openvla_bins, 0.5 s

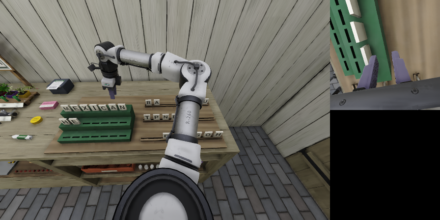R -277 -82 615, -20 67 72, -4 -74 67, 26. Base. Camera 595, 0 -67 -74

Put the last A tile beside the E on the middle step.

210 115 166 128 128 128 60 128 128 128
